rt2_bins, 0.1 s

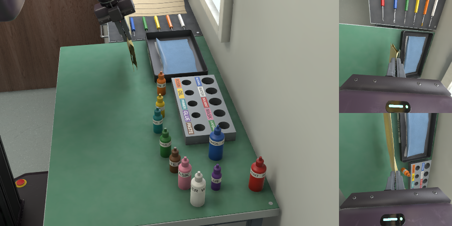R 406 68 974, 31 0 -95, 95 1 31, 2. L 405 270 974, 31 0 -95, 95 1 31, 2. Base. Camera 383 -1127 1610, 10 78 -62, 99 -13 -1

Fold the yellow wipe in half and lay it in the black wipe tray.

0 128 127 128 128 128 128 248 128 127 128 128 128 128 248 128 127 128
